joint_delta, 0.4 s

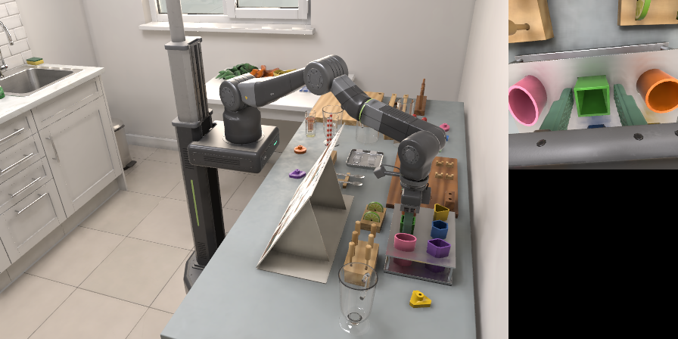R joints 27 76 22 0 82 -27, 703 -407 935, 0 0 -100, 0 100 0, 50. Torso joints 532. Base. Camera 693 -1446 1685, -33 80 -50, 94 35 -6

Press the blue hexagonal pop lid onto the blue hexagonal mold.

R472437557500498538500 B500500500
